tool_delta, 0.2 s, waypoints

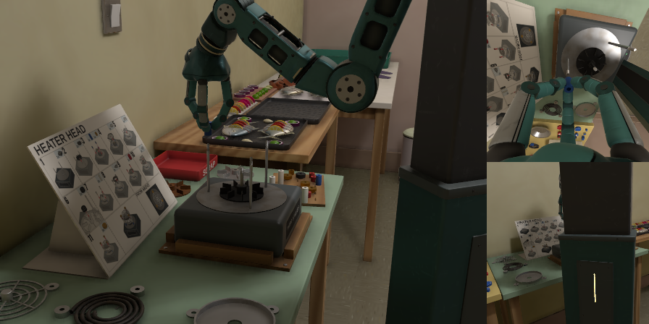R -72 272 1134, 0 100 0, 79 0 -61, 10, tips 0 -12 152, 12 7 152, -11 6 152. Base. Camera 517, 0 30 95, 100 -1 0

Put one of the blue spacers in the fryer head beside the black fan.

R500500500500499500490t500509495i487493493m513493492 B500500500
